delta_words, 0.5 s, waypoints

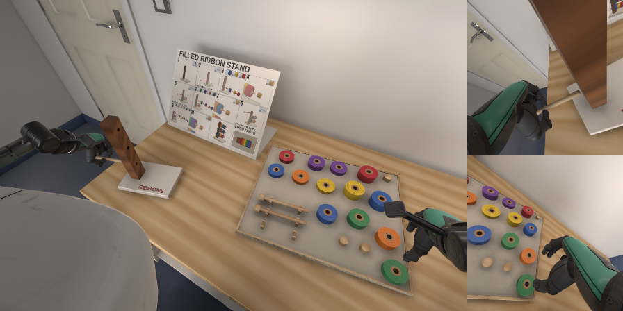R 358 492 198, 1 100 1, 62 -1 79, 57, tips 15 11 124, 23 82 126, 6 83 125, -10 40 66, -21 39 60. L -443 539 506, 2 100 -1, -12 0 -99, 0, tips 17 -36 106, 20 -55 108, 6 -45 63, -10 -43 56, -21 -39 53. Base. Camera 601, -3 72 69, 100 4 0

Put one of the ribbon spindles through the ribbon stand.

R right 0 open 1t500500500i500500500m500500500r500500501l500500500 L right 8 near 2 tipaway 0t501492496i501509495m500500500r500500500l501500500 B500500500
